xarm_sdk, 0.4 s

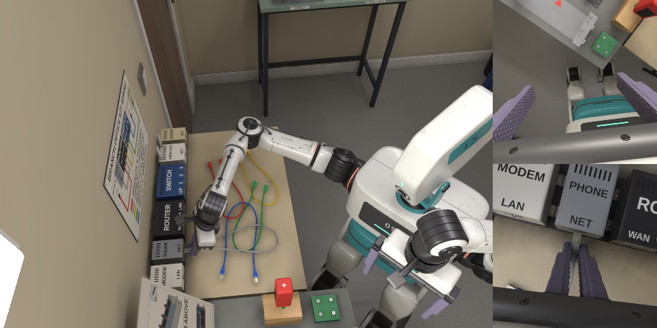R 524 -446 938, 30 -21 -93, -59 -81 -1, 12. L 361 91 1260, 0 0 -100, 0 -100 0, 128. Base. Camera 764 76 2075, -42 -44 -79, -69 73 -4
right.set_servo_cartesian([524.5, -445.8, 937.8, -179.4, -21.1, -36.3])
right.set_gripper_position(81)
left.set_servo_cartesian([361.0, 91.2, 1259.6, 179.9, 0.0, 0.0])
left.set_gripper_position(850)
base.move(0.0, 0.0, 0.0)

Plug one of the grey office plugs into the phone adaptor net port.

right.set_servo_cartesian([530.7, -449.1, 942.3, -179.9, -14.3, -41.3])
right.set_gripper_position(0)
left.set_servo_cartesian([361.3, 90.4, 1259.6, 180.0, 0.0, -0.1])
base.move(0.1, 0.0, 0.0)
